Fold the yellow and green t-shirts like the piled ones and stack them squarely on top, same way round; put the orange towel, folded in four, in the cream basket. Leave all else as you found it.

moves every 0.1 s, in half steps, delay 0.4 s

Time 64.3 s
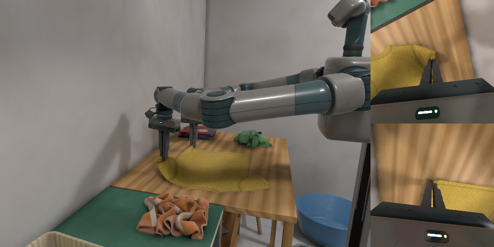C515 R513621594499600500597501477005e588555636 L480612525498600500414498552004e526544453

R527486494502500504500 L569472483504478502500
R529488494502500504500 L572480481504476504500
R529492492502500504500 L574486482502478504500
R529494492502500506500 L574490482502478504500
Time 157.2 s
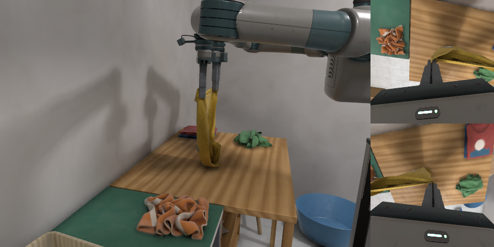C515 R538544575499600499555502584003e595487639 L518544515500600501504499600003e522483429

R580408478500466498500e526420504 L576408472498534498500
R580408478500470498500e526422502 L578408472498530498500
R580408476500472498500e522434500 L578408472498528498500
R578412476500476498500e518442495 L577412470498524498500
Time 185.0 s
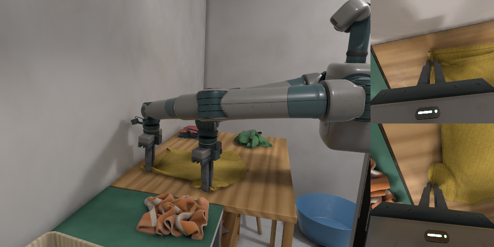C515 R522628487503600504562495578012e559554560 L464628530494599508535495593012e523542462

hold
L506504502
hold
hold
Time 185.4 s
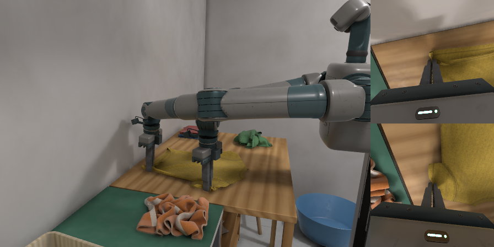C515 R523628488503600504562495578005e559554561 L464628531494599508535495593004e523542462

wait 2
R504492506498496500500 L504500502498500502500
R505480510496492502500 L506496504496500504500
R509460519494484504500 L508488507492500505500
R514446527492480505500 L509480511487500507500
R519442540490478505500 L509474515487500509500
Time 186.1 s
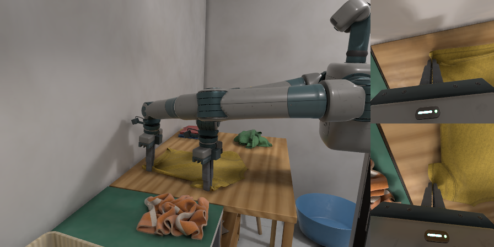C515 R523628488503600504562495578005e559554561 L464628531494599508535495593004e523542462

R522448550490478505500 L511474519487500507500
R524456556490480503500 L510478521489500507500
R526464560490480503500 L510484521490500505500
R525470564492482503500 L510486523490500505500
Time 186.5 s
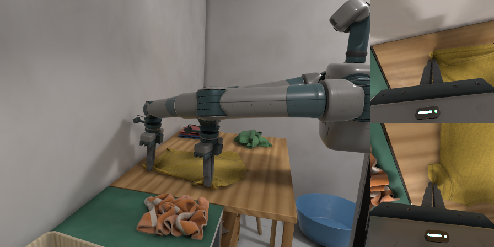C515 R524623491501600502557498582004e559552567 L464627532491600504535499594003e523541464

R527476566492482503500 L510486523492500505500
R529480568492484503500 L512488525492500505500
R529486570492484503500 L512490523492500505500
R529490570492484503500 L514494523492500505500
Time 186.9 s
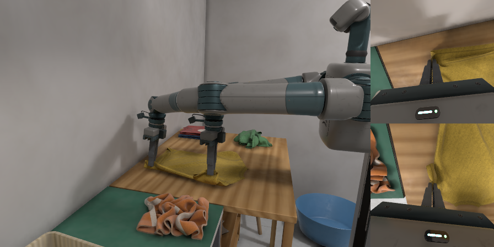C515 R527616499499600496547504588004e560548580 L466623535488599498535506593003e524538469

R529496568494484504500 L512496523491500507500
R531500569494484504500 L512498523491498507500
R531504569494484504500 L512498523492498505500
R529508568492482503500 L512500523492498505500
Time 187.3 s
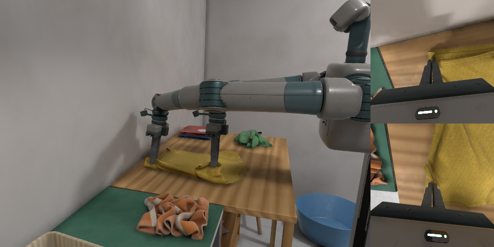C515 R531612510497600491538510592004e565548595 L467622539485599493535512593003e526537475

R529514566492482505500 L512502523492500505500
R527522564492482505500 L510504523489500507500
R526530560492480505500 L510508521489500507500
R522540554491478507500 L511512519487500507500
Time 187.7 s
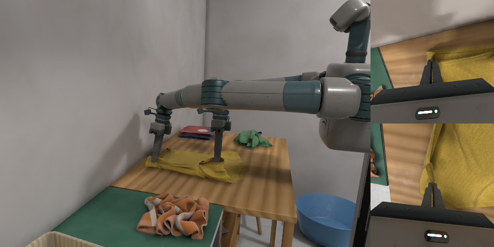C515 R535612521495599486530514594004e571549608 L468621543482598489534517593003e528537481

R521548546491476509500 L509516513487500509500
R516548533491478509500 L507518509489500507500
R510540521493482508500 L506514504491500507500
R505526510 L502508500
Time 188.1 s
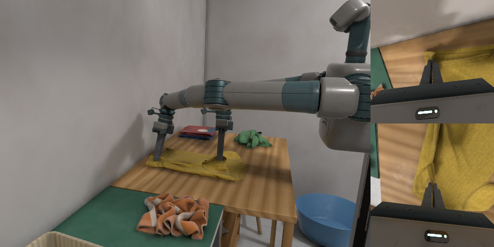C515 R539615532494598481519520596004e580552621 L470622547479596483533523591003e531538488

R504512502498494502500
hold
hold
hold
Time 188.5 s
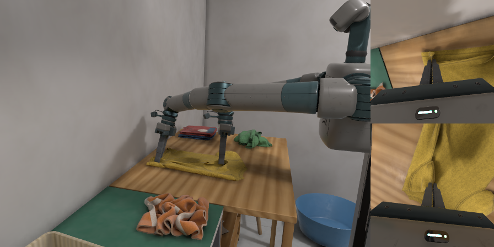C515 R542623538492597475506525597004e588557629 L471625549475594477532530590003e535541495

hold
hold
R500498496 L502500496
R498498494 L502500494
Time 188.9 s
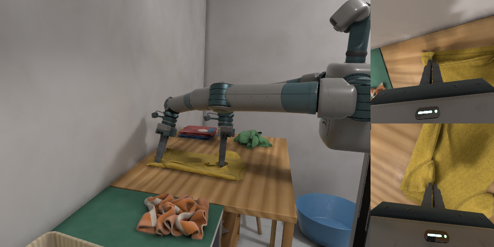C515 R542625539492596474504527596004e589559630 L471626549474594476532532589003e536542496

hold
hold
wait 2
R505498508 L502496496502500498500
R508496521 L502494496504498498500
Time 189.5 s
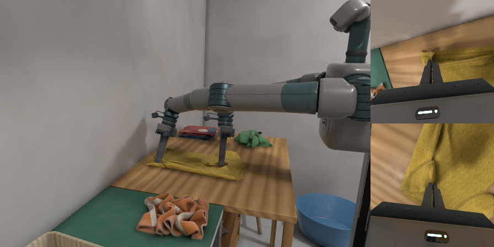C515 R542625538492596474504526596004e589559630 L471626549474594476532532589003e535542496

R512496529 L502494498
R514494531 L502492498506498498500
R510496521 L504494498504500498500
hold
R504498502
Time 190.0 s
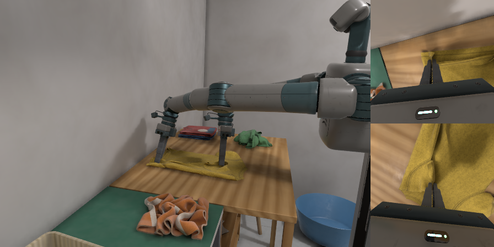C515 R542625540492596474504526596004e590559631 L471626549475594477531530590003e535542496

hold
hold
hold
hold
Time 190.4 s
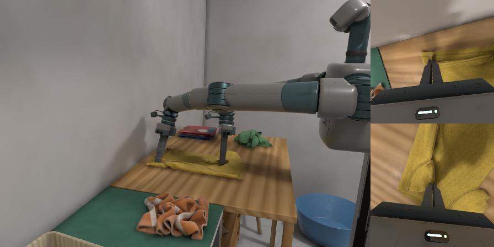C515 R544624544492596474504527596004e593558634 L471625549476595479531528591003e534541494

R504494506500500502526 L505494508506502498523
R509492519502500500500 L508490521512502497500
R515486537508500499500 L514482533520504496500
R520480550514500495500 L519476538526504496500
R522472556518502495500 L520470530526502496500
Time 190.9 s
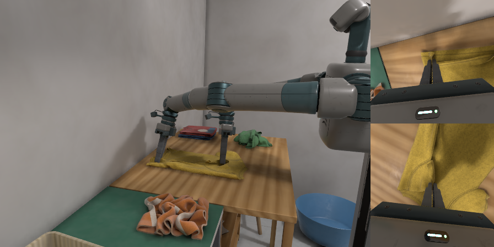C515 R544624544492596474504527596004e593558634 L471625549476595479531528591003e534541494

R520466556519502493500 L521464518523502494500
R514460555516502495500 L522458506519502493500
R510456553514504495500 L524454500514502495500
R506450549512504495500 L526452496512502495500
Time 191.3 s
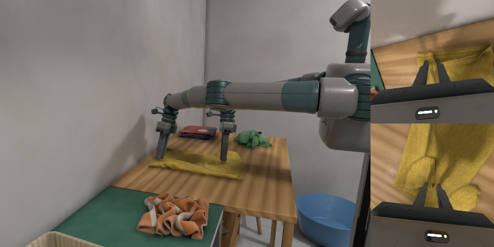C515 R546622550493597478504522597030e595556636 L473623554477597489534518592026e532539491

R504446546510506495500 L529450492510500495500
R499444542508506497500 L531448488508500495500
R497442538508506497500 L535448489506500496500
R493440534506506496500 L535446489504500496500
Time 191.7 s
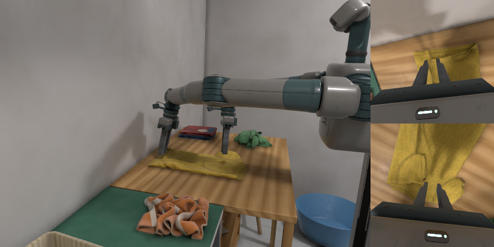C515 R548616559495599487506514599030e597550639 L476617556480598499535508593026e528534482

R492440529504508498500 L535446487
R490446523 L531452488502500496500
R493458515502506498500 L525460490
R495472510 L517476493
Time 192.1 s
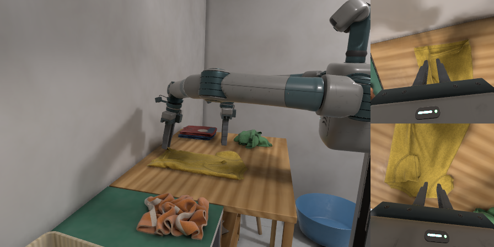C515 R548608565496600491509509599030e598544641 L480610555482598504535503594026e526529475

hold
hold
hold
hold
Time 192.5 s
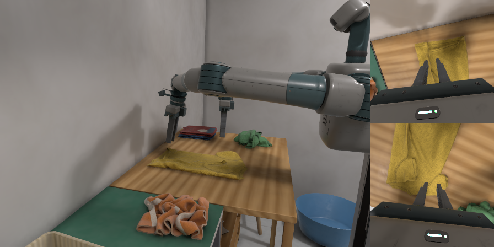C515 R546599570497600493513507599030e599538643 L485602553483598505535501594026e525523470

R497498516500500502508 L513496489500500500518
R491498537502502502500e519496513 L526494478500502498500
R483498569502504502500e532494525 L545490465498502496500
R475498590502506500500e540492525 L559488456498502494500e494480453
R466498606502508500500 L574490451496504494500e494484451
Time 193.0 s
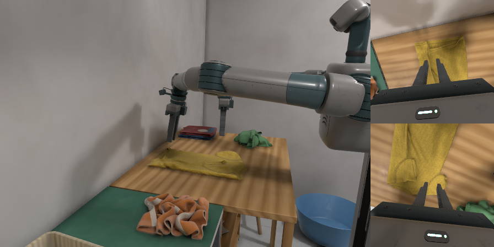C515 R546598571498600493514507599030e599537642 L486601553484599505535501594026e525523469

R457496611502508502500 L582488452497504492500e494482451
R446498606504508502500 L594490455497506492500e495484456
R434498597504508504500 L602492458497506490500
R418498574504510504500 L611494466495508490500
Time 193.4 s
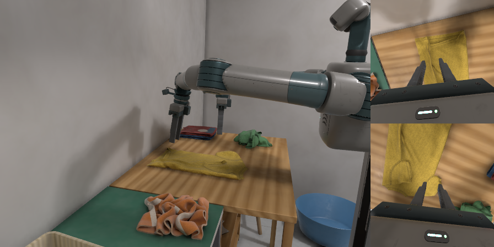C515 R544599579497600494515507599038e603537646 L491600549485599505536501593044e524521464

R404498553504510504500 L618496479495508490500
R397500532504510504500 L620498499495508490500
R398502520504508506500 L619502519495508490500
R403502511504508506500 L616504537493508489500
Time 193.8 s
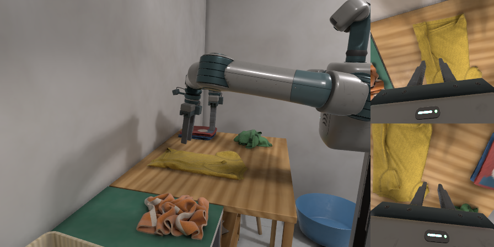C515 R535598597496600495519506598038e608536649 L505599542489599504539501592044e523517456

R408504503504508506500 L612506551493510491500
R412506497504508506500 L606506562492510493500
R414508493502506506500 L599508572494510494500e524506602
R419512486502506506500 L586512583496510496500
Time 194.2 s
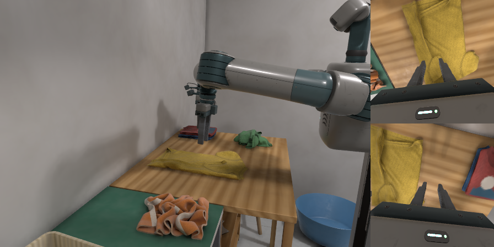C515 R520599604494600496525506597038e601536644 L523598541494600502543501590044e523515456

R424516476502506506500 L575516590496508498500
R428522464502508504500 L563524597496508500500
R433530457502508504500 L557532599496508500500
R440540451500506504500 L551542598498508500500
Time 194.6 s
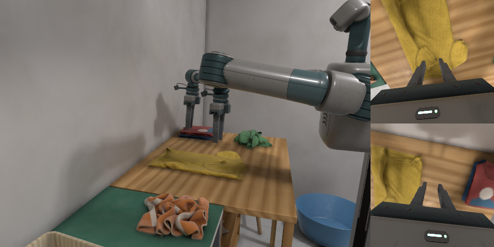C515 R505600605492600497528505596038e591536636 L540600551498600498547503588044e526516470

R446552452500506504500 L545554592498508502500
R457570457 L536568577500506502500
R469582466 L528584558500506502500
R482582479 L515582535
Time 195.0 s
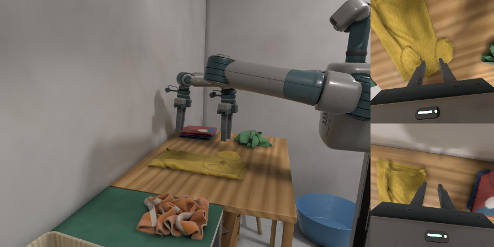C515 R493603601490599497532506595038e582538626 L551603566499600495552505586044e532519488

R491570487 L509572517
R496544494 L504546504
hold
hold
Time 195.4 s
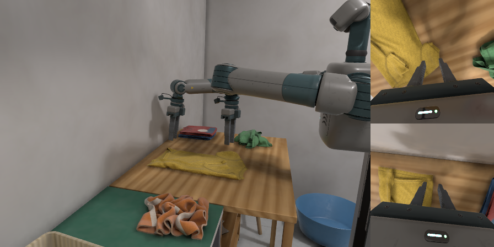C515 R485614595489599497534507594038e576543617 L557614580498600493555507583044e540527503

hold
hold
hold
hold
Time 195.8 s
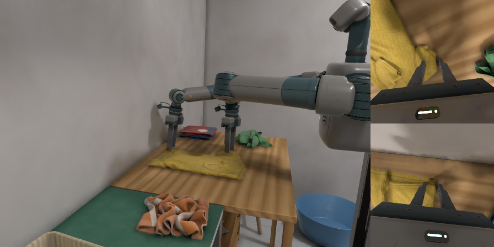C515 R484623593489599497534507594038e575548615 L558623582498600493555507583044e541533506

L500498500
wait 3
R506508496 L502506500
R508516497 L504514502
R508516497 L506514502
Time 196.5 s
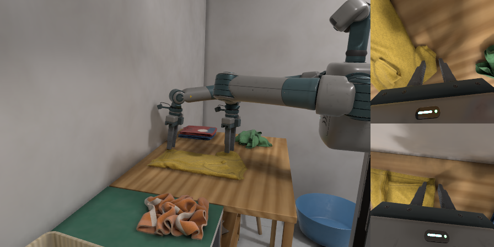C515 R484623593488599497534507594038e575549615 L558624582498600494555507583044e541533506

hold
hold
R502498496
hold
hold
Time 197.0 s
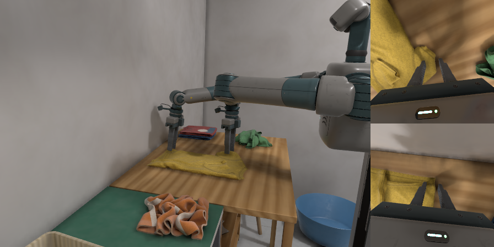C515 R485625593488599497534507594038e575550615 L559625583498600494556507583044e542535507

R502500498
R502502498 L500502496
R502504498 L500504496
R500504498 L500506496
R500504498 L500506498
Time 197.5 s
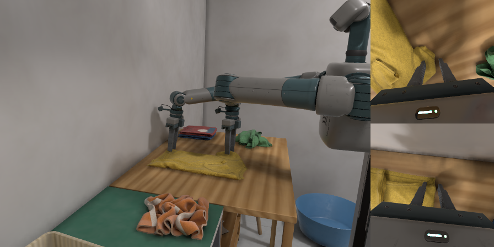C515 R485626593488599497534507594038e575550615 L559626583498600494556507583044e542535507

R500506498 L502506498
R500506498 L502506498
R500506496
L500506498
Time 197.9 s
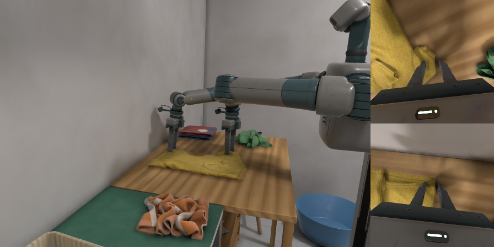C515 R485627593488599497534507594038e575550615 L559627583498600494556507583044e542535507

R502504498 L500506498
hold
hold
hold
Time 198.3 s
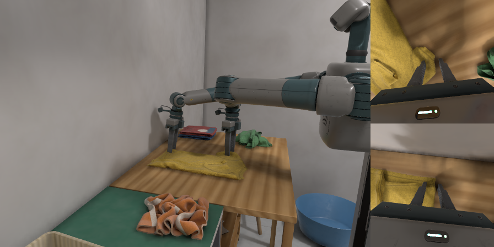C515 R485627593488599497534507594038e575551614 L559628583498600494556507583044e542536507

R500504494500502500489 L496504494500500500483
R499504490 L493504487
R497502486 L491504485
L493502487
hold
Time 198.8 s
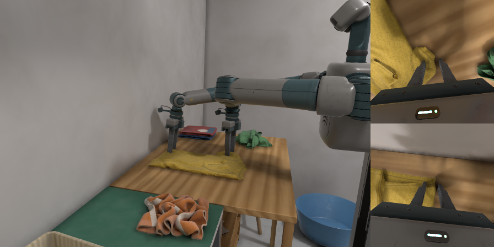C515 R485627593488599498534506594038e575551614 L559628583498600494556506583043e542536507

hold
hold
hold
hold
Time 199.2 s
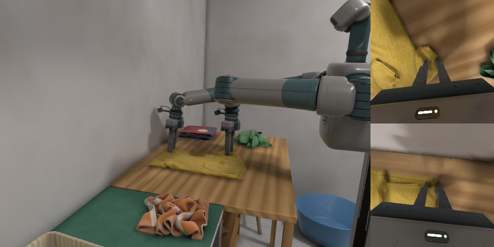C515 R484627592488599498535507593027e575551614 L558628581498600494556507583027e541536506

R500504494500500500490 L499502492500500500490
R499504488500500500490 L495504488500500500490
R499504488500500500495 L495504488500500500494
L495504490
R500504494
hold
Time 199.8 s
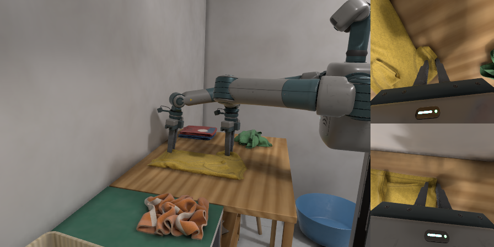C515 R484627591488599497535507593017e574551613 L557628581498600493556507583018e541536505

hold
R500504494500500500494 L498502494500500500494
R499504490500500500494 L497504492500500500494
R501504492 L497504492
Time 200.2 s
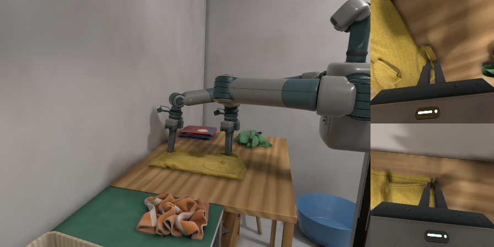C515 R484627590488599497535507593012e574551613 L557628580498600493556507583012e540536505

R501504492502500500495
hold
hold
hold
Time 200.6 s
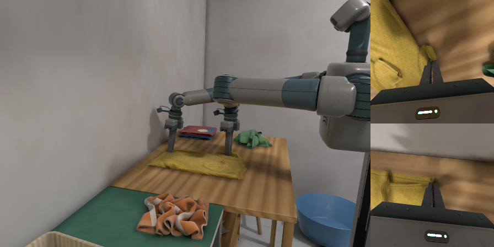C515 R483627590488599497535507593004e574551613 L557627579498600493556507583004e540536504

hold
hold
R500500494502500498500 L498492494502496500500
R500494494506500498500 L497480488506492498500
R499488490510500499500 L494462479510486497500
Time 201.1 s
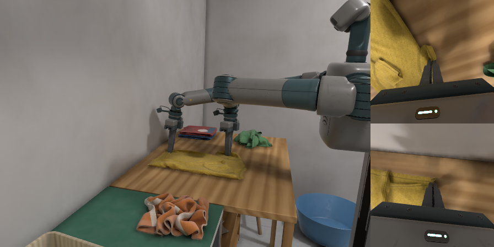C515 R483627589487599498535507593003e574551612 L556627579498600493556507583004e540536504

R497480486514500499500 L490450469512484497500
R497476482514500499500 L487446457512482497500
R496476480514500499500 L484450449512484497500
R496478478512500499500 L480458440510484495500
R492482477512500501500 L479464438510486495500
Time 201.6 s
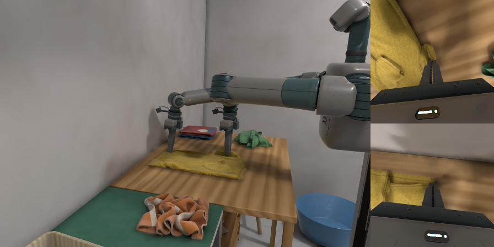C515 R483627589488599501535503594002e573550611 L555624577499600497552503586004e538534501

R494484475512500501500 L477470434510486495500
R494488473510500501500 L477476432508486497500
R494490473510502499500 L477482430508486495500
R492492473510502499500 L477488430508488495500
